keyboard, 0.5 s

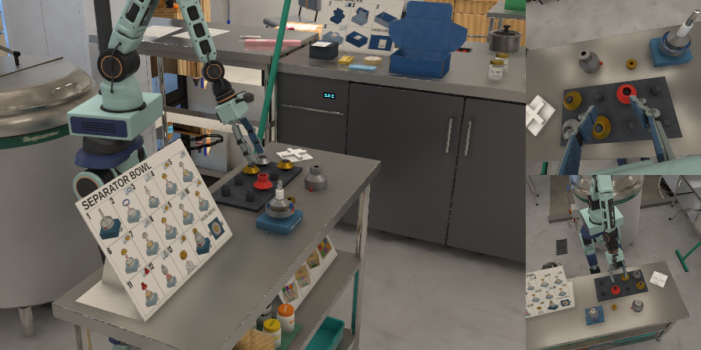R -30 746 1825, 44 88 -15, -32 0 -95, 72. Base. Camera 864, 0 41 91, 100 0 0

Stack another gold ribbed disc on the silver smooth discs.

> a13 f34 w58 i1 q4 j1
